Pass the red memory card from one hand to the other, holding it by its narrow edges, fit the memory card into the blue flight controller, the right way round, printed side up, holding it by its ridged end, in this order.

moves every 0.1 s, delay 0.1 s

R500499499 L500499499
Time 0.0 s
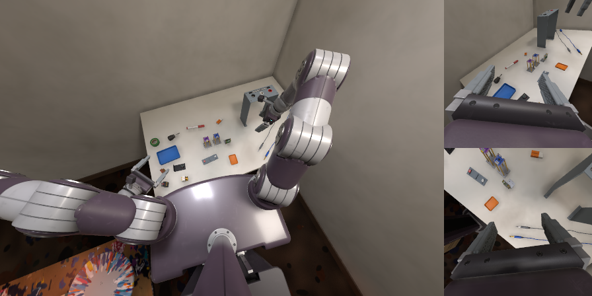C563 R549666374468594514532497595094e555557328 L425660314542530585578535449094e377578268

R499500499501498500500
R497501498501494499500 L500500500
R494503496502488498500 L501501500500499500500
R491504495503482497500 L501501501
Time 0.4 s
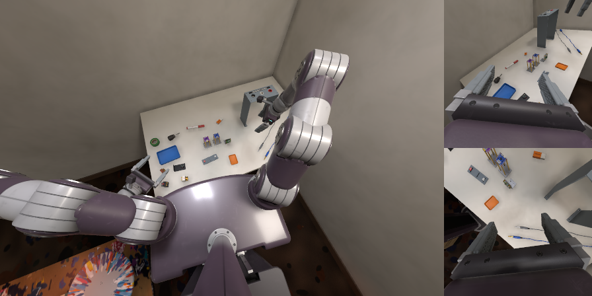C563 R548667373468594512523495597094e554557328 L425660314542530586579535449094e377578269

R487506494505476496500 L500501501
R485508493505471496500 L500502502499499501500
R483509492506467496500 L500503503
R483509492506466496500 L500503504499498500500
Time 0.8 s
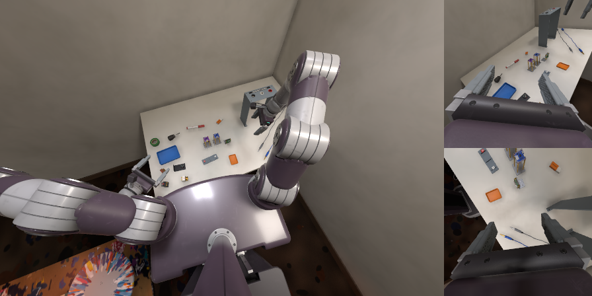C563 R541671370470595506477487596094e550559330 L425661316540531586579535450094e377579270

R483509492506467496500 L500504504499498500500
R483509492505467497500 L500505504498497501500
R483508492505467498500 L500505505498497501500
R483508492505467498500 L500506506498497501500
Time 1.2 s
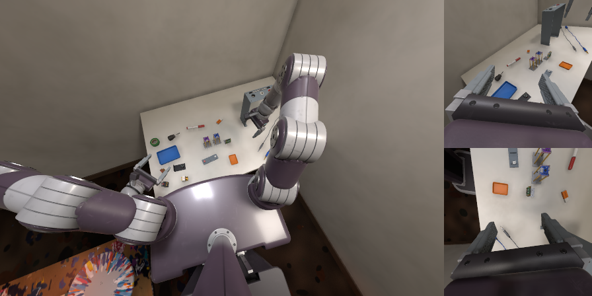C563 R534675368473596500439483577094e545561332 L425663318537534586581534452094e378580274

R484509492506466498500 L500507507498497501500
R484509492505466498500 L500507508498496501500
R484508492505467499500 L500507508498496500500
R484508492505467499500 L500508509498496500500
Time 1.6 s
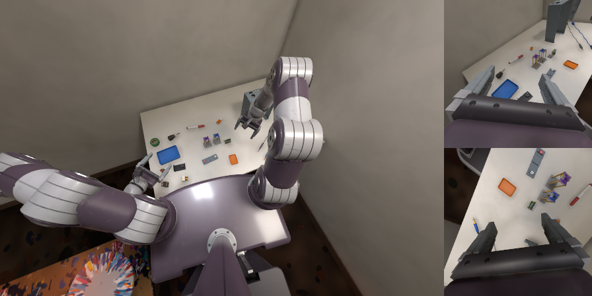C563 R527679365477597495409480537094e539563333 L425667322533537587583534455094e380583280

R484508492505467500500 L500509509498496501500
R484508492505466500500 L500509510497495501500
R484508492504467500500 L500510511497495501500
R484508492504467500500 L500510512497495501500
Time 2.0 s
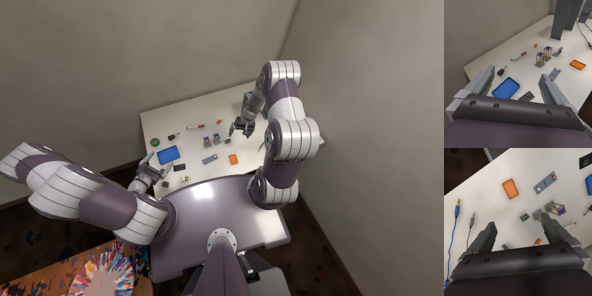C563 R520682362481598492403480488094e533566333 L425671326527540587585533459094e383586289

R484508492504466500500 L499511512497494502500
R485508492504466500500 L499511512497494502500
R485508492504467501500 L500511512497494501500
R484509492504467501500 L500511512497494501500
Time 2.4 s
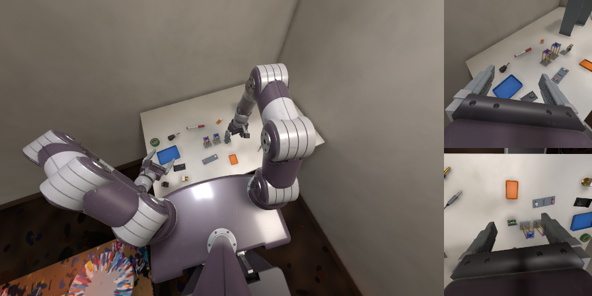C563 R513686359486598489420482443094e527569333 L424676332519545587588532464094e390589299

R484509492504466501500 L500511512497495501500
R485508492503466501500 L499511512497495501500
R485508492503466502500 L499511512496494501500
R484508492503466502500 L500511512496494502500
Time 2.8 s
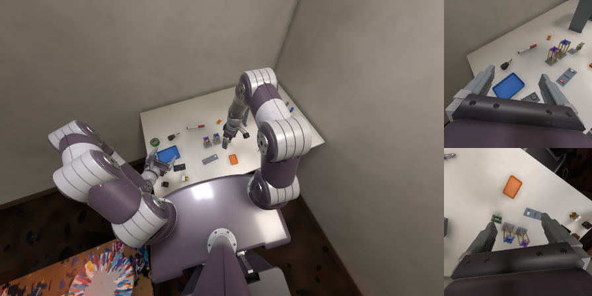C563 R506691356491599488463485408094e521572333 L424682338511550586590532470094e398591308

R484508492503467502500 L500511512497494502500
R485508492503467502500 L500511512497494501500
R485508492503466502500 L500510511497495501500
R484507493503466502500 L499510511497495501500
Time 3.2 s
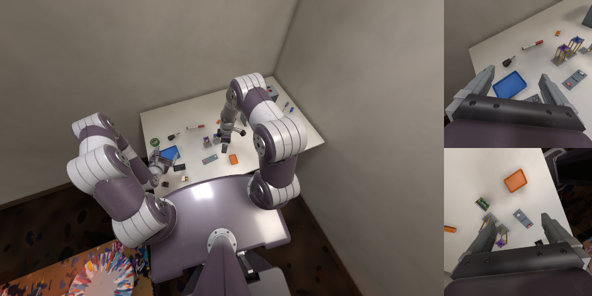C563 R500694353494599488506489401094e515575332 L424686343505553585591532475094e407593316

R484508492503467502500 L499510510497495501500
R485509492503467502500 L500509509497495501500
R485510492502466502500 L500508509497496501500
R485511492502466502500 L500507508497496501500
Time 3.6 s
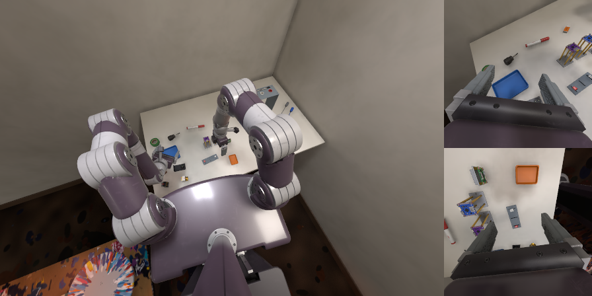C563 R493698351497599490553493415094e508578330 L423691347498557582592532479094e414594320

R484514492502466502500 L500506508498496501500
R484516491502467502500 L501506506498497501500
R484518492502467502500 L500506506498497501500
R485519492502466502500 L500505506498497501500
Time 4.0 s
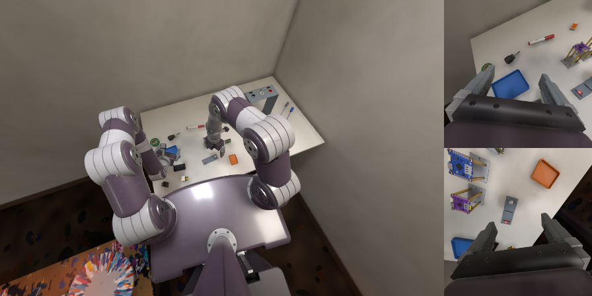C563 R486705348500600491587496450094e502585329 L423694350494559581593533483094e419594323

R485520491502466502500 L500504505498497500500
R484520492502466502500 L501504504499498500500
R484520492501466502500 L500503503499498500500
R485521491501467502500 L500503503499498501500
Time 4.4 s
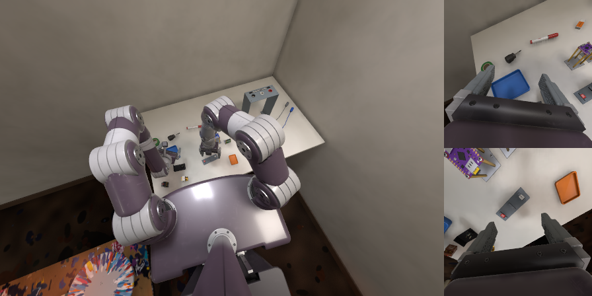C563 R478715344502600494600499504094e496593327 L423696353491561579593533486094e423595324

R486519492502470502500 L501502502
R488516493502474502500 L501501501
R490512495501480502500 L500500500499499500500
R494508496501486501500 L500500500
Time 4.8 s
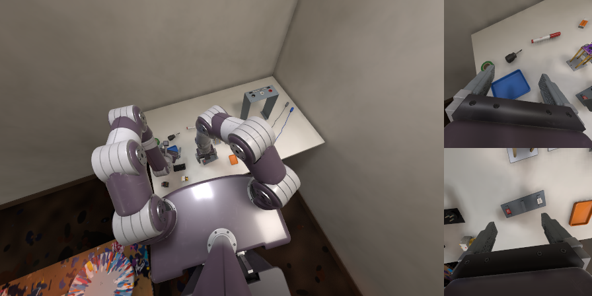C563 R473722342502600496592500538094e491600325 L423697353489562578593533487094e424595325

R497504498501492501500
hold
L501499500
hold
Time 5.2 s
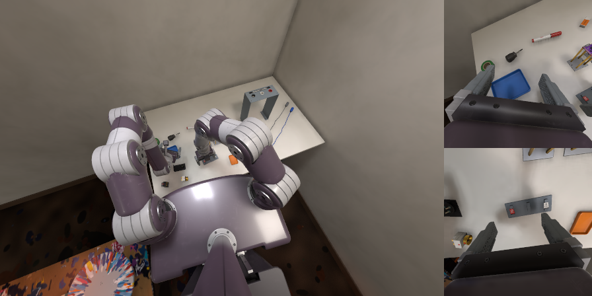C563 R472722342501600497590500543094e490601324 L423697354489562578593533487094e424595325

R501499499500500500500
hold
hold
L502498498
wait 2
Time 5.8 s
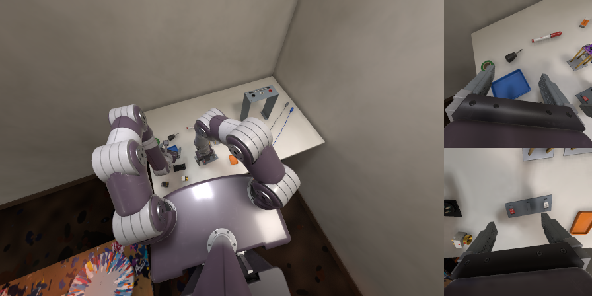C563 R473722342501600497590500543094e490601324 L423697353489562578593533487094e425595325

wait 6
R501499499
R501498499
hold
R501499499
hold
hold
hold
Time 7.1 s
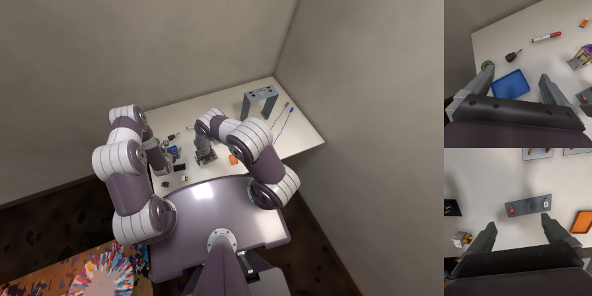C563 R473722341501600497590500543094e490601324 L423697353489562578593533487094e425595325

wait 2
R499501501500500500462
R497504502500500500460
R494507505500501500460
R492510506500501500460
R492511507500500500467
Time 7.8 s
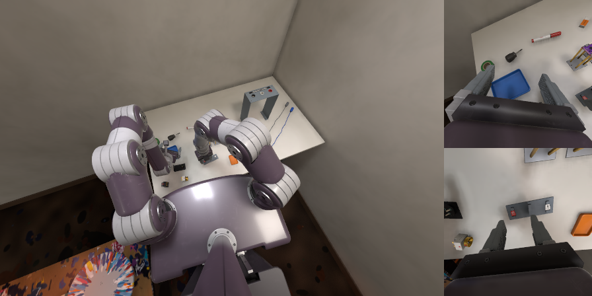C563 R471725343502600496591500542039e489605325 L423697353489562578593533487094e425595325

R493510505
R495507504
R498506502501501501500
R500506501
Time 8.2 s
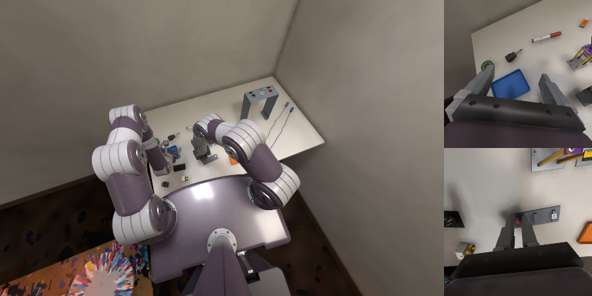C563 R468729345502600496591500542020e488609326 L423697353489562578593533487094e425595325

R501507499
R500506500
R500505499
hold
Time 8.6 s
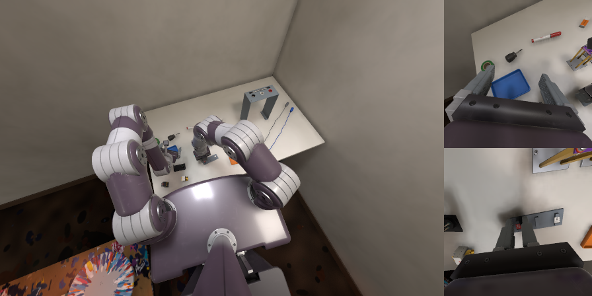C563 R467732346501600497591500542020e488612326 L423697353489562578593533487094e425595325

R501500499
hold
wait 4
R501500500500500500495
hold
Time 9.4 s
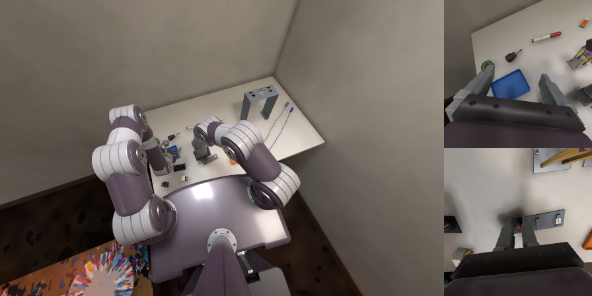C563 R468732346501600497591500542020e488613326 L423697353489562578593533487094e425595325

R501500500
R500500500500500500495
hold
hold
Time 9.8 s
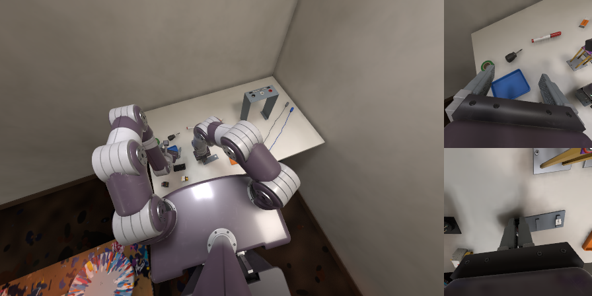C563 R467733346501600497591500542009e488613326 L423697353489562578593533487094e425595325

R501499499
hold
hold
hold
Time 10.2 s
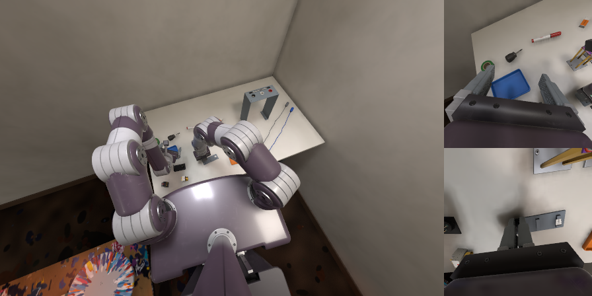C563 R467733346501600497591500542009e488613326 L423697353489562578593533487094e425595325

hold
R501501500
R501502500
R501502499
R501503499
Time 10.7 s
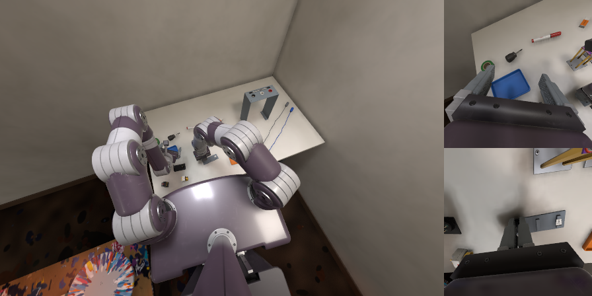C563 R467733346501600497591500542009e488613326 L423697354489562578593533487094e425595326

hold
R501504499
hold
hold
R501502499
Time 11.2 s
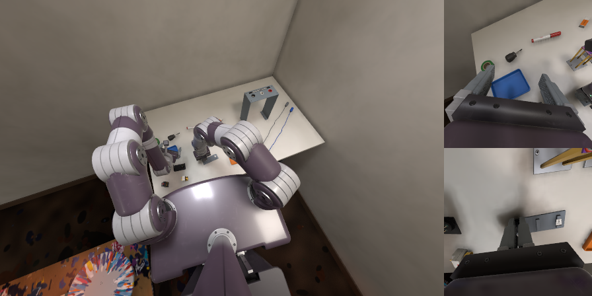C563 R467733346501600497591500542009e488613326 L423697354489562578593533487094e424595326

R501499499
R501497499
R501495499
R501494497
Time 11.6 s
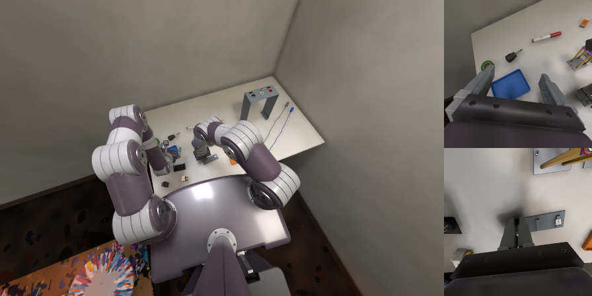C563 R468732346501600497591500542009e488612326 L423697353489562578593533487094e425595325

R502495496
R503497495501499500500
R504498493501499501500
R504499491501499501500
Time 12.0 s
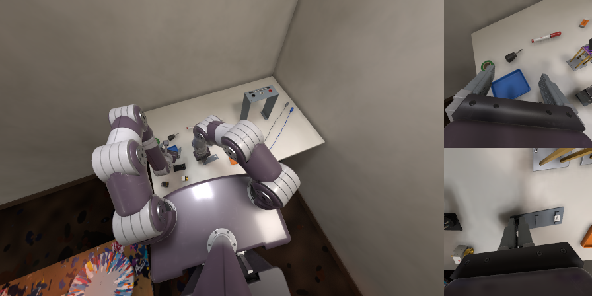C563 R468731344501600498591500542009e488610325 L423697353489562578593533487094e425595325

R504499491502499501500
R505500491
R504499492501499500500
hold
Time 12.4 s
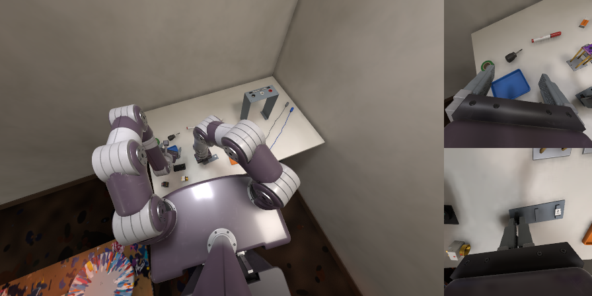C563 R470731341500600500590500543009e488609323 L423697353489562578593533487094e425595325

hold
hold
R500500500500500501500
R500501500
hold
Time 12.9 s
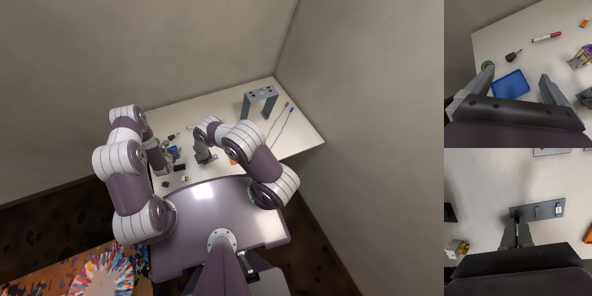C563 R469731341500600500590500544009e488609323 L423697353489562578593533487094e425595325

hold
hold
R500499498
R499499498501501500500
hold
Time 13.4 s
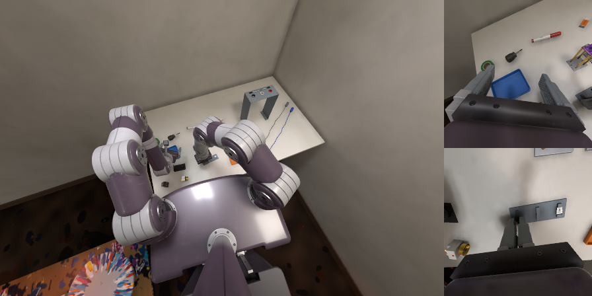C563 R469731340500600500590500543009e488609323 L423697353489562578593533487094e425595325

hold
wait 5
R500499500500499500500
R499499501
hold
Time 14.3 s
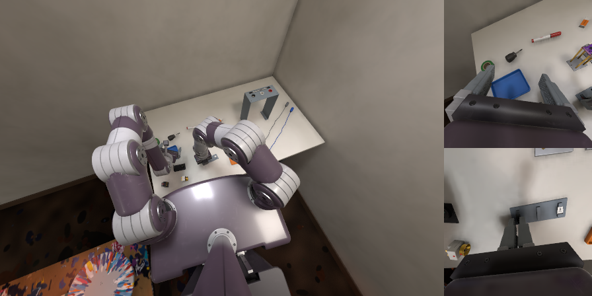C563 R469731341500600501590500544009e488609323 L423697353489562578593533487094e425595325

hold
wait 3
R501500500
R501500500499500500497
hold
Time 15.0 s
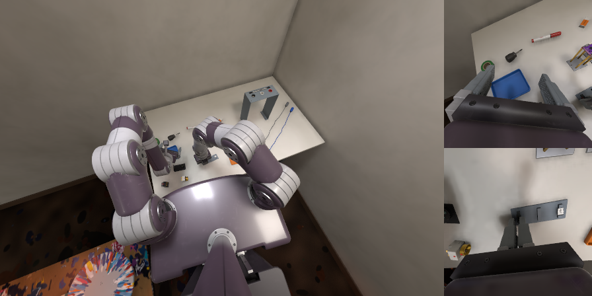C563 R469731341500600500590500544002e488610323 L423697353489562578593533487094e425595325

R501499499500500500497
hold
hold
hold
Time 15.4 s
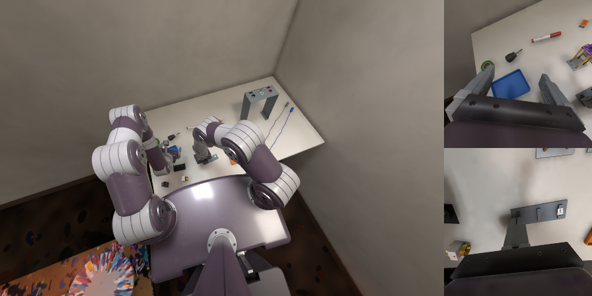C563 R469731341500600500590500544000e488609323 L423697353489562578593533487094e425595325

hold
hold
R501497500
R501496500
R501495499
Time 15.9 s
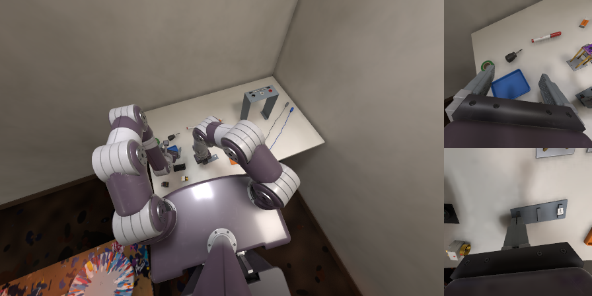C563 R469730341500600500590500544000e488609323 L423697353489562578593533487094e425595325

R501495499
R501496499
R502498500
hold
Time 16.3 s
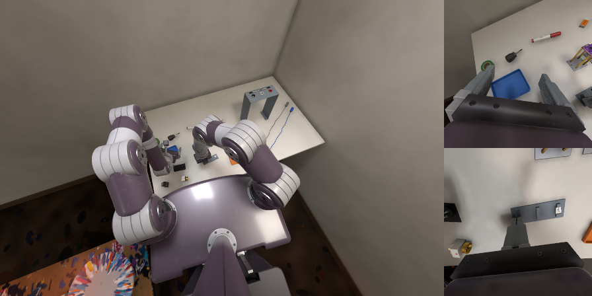C563 R469729341500600500590500544000e488608323 L423697353489562578593533487094e425595325

R502499500
R502500500
hold
hold
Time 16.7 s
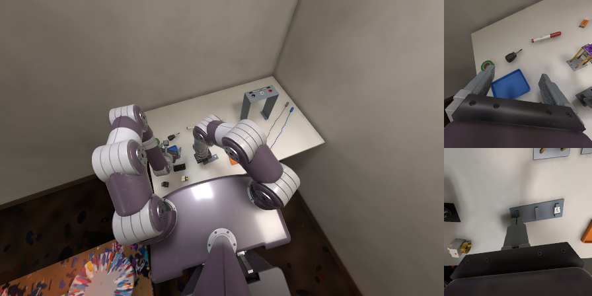C563 R469730341500600500590500544000e488608323 L423697353489562578593533487094e425595325

R500500499
hold
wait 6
R501500500500500500510
R501500500500500500507
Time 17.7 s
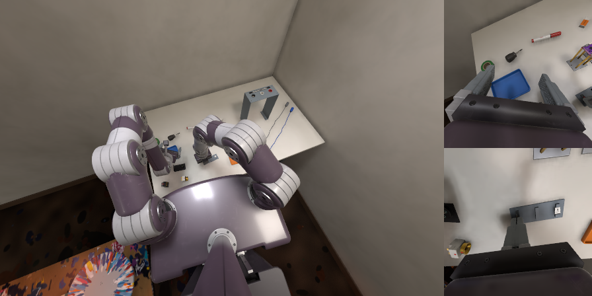C563 R469730341500600500590500544007e488608323 L423697354489562578593533487094e425595325

hold
R501499499
hold
hold
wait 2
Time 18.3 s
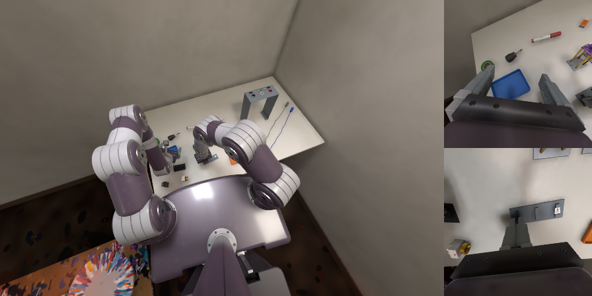C563 R469730341500600500590500544005e488608323 L423697353489562578593533487094e425595325

hold
R501501499
hold
R501501500
hold
R502500500
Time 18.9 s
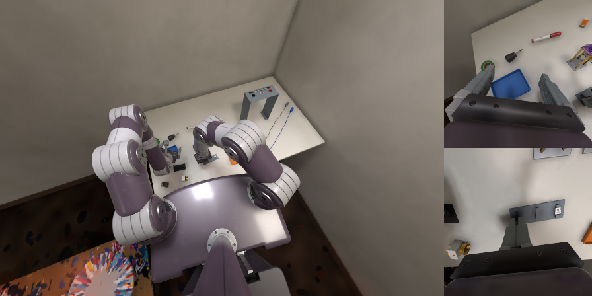C563 R469731341500600500590500544005e488609323 L423697353489562578593533487094e425595325

hold
R503500499
hold
hold
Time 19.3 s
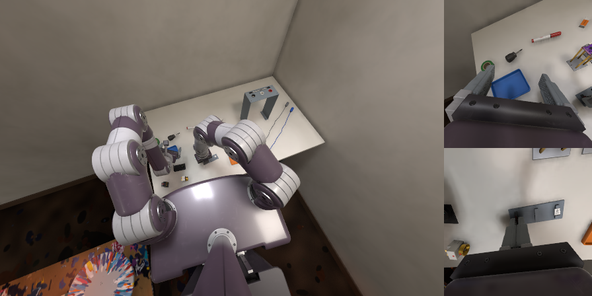C563 R470731341500600500590500544005e488609324 L423697353489562578593533487094e425595325

R501499500500500500497
hold
R501499499500500500507
hold
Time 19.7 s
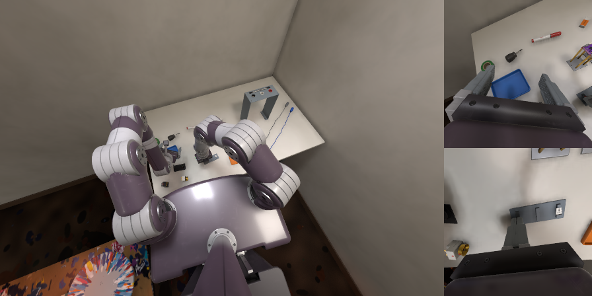C563 R470731342500600500590500544000e488609324 L423697353489562578593533487094e425595325

hold
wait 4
R500498500
R501498500
hold
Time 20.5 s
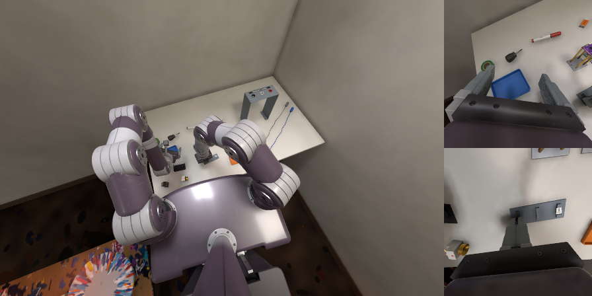C563 R470730342500600500590500544004e488608324 L423697353489562578593533487094e425595325

hold
R502499500
hold
R502499500
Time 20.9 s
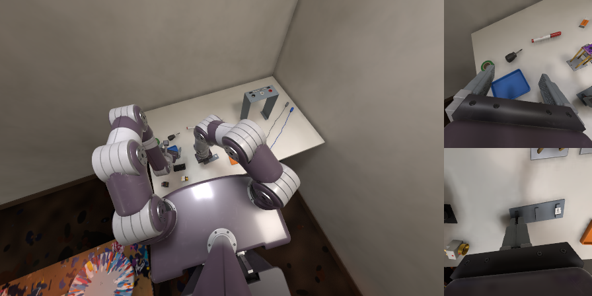C563 R470730342500600500590500544004e489608324 L423697353489562578593533487094e425595325

hold
R502499500
hold
hold
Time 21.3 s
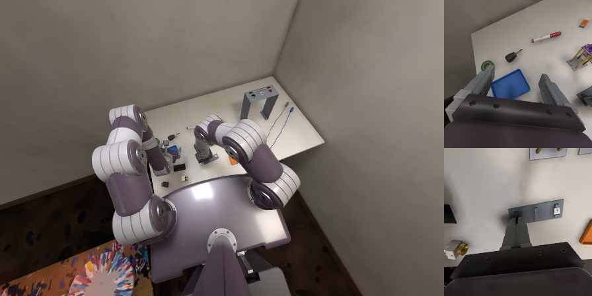C563 R471730342500600500590500544004e489608324 L423697353489562578593533487094e425595325

hold
hold
hold
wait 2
R501499499500500500505
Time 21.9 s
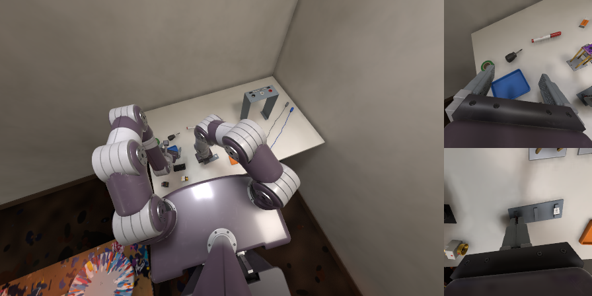C563 R471730342500600500590500544004e489608324 L423697353489562578593533487094e425595325

hold
hold
hold
R500500500
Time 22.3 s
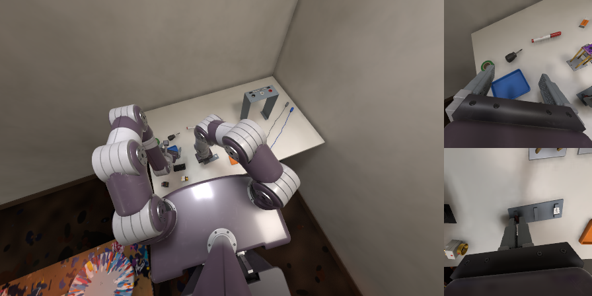C563 R471730342500600500590500544008e489608324 L423697353489562578593533487094e425595325

hold
R501500499
R501501499
hold
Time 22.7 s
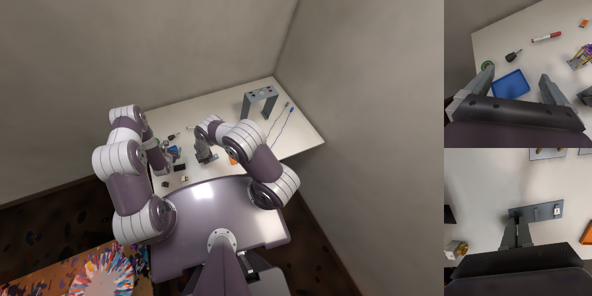C563 R471731342500600500590500544008e489609324 L423697353489562578593533487094e425595325

hold
hold
hold
R501499499
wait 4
R502499499
R502499500
R502499500
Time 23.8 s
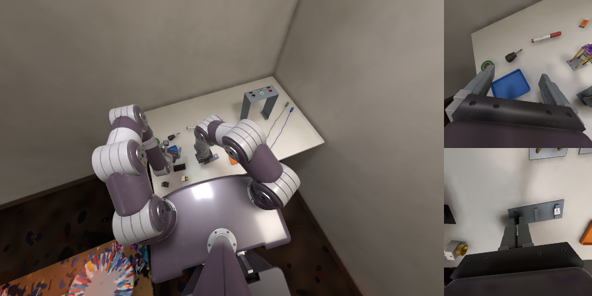C563 R471731342500600500590500544008e489609324 L423697353489562578593533487094e425595325

hold
hold
R501499500
R502499500
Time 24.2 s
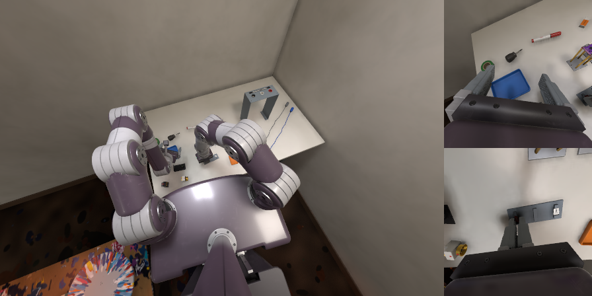C563 R471731342500600500590500544008e489609324 L423697353489562578593533487094e425595325

hold
hold
hold
hold
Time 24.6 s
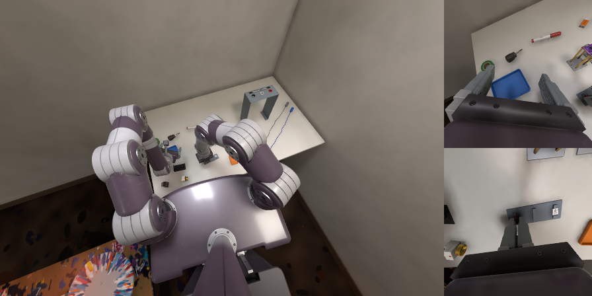C563 R471731342500600500590500544008e489609324 L423697353489562578593533487094e425595325

hold
hold
hold
hold
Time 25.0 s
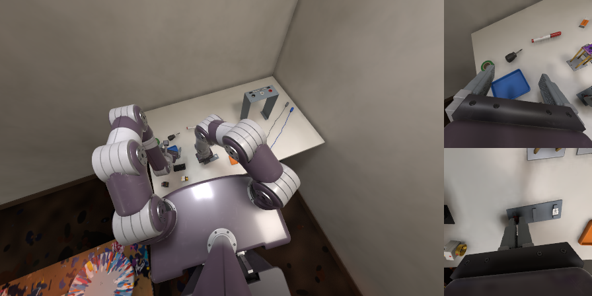C563 R471731342500600500590500544008e489609324 L423697353489562578593533487094e425595325

hold
R500500499
hold
hold
R500499499
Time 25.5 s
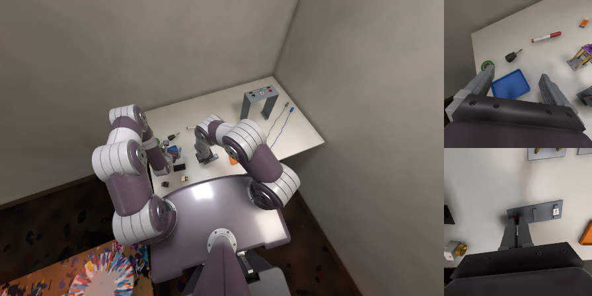C563 R471731342500600500590500544008e489609324 L423697353489562578593533487094e425595325

hold
hold
hold
R500499499
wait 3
